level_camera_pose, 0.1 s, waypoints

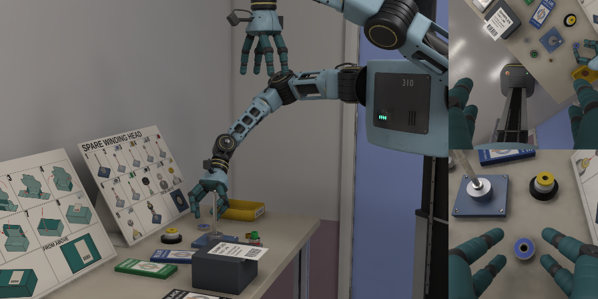R -57 449 1575, -25 74 -62, -93 0 38, 42, tips 19 -30 131, 19 29 131, -19 29 131, -19 -29 131. L 91 40 1333, 0 100 0, -43 0 90, 112, tips 19 66 131, 19 -66 131, -19 -66 131, -19 66 131. Base. Camera 498, 0 17 99, 100 1 0
R486612644475574438407500538042t500500500i500500500m500500500r500500500 L523510583500600500457500590112t500500500i500500500m500500500r500500500 B500500500

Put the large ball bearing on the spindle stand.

R484617640474575439408500539044t500499500i500501500
